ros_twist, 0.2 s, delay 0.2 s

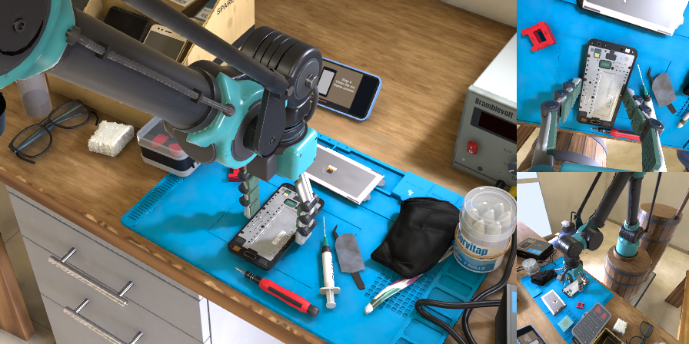R 710 -64 29, 0 0 -100, 0 -100 0, 68. Camera 81 -469 891, 57 40 -72, 56 -83 -1

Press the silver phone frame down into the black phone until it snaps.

twist: {linear: {x: -0.001, y: 0.001, z: -0.017}, angular: {x: 0.00, y: 0.00, z: 0.00}}
gripper: {position: 0.059}
